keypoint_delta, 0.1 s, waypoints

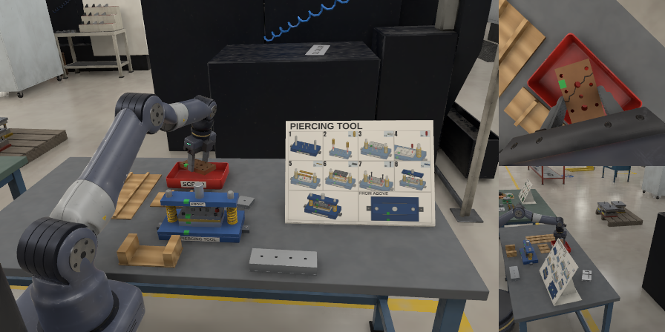R -208 585 1252, -19 97 14, 61 0 79, 60. Base. Camera 650, -2 43 90, 100 4 0

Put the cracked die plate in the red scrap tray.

R500535499506500510494500494 B500500500
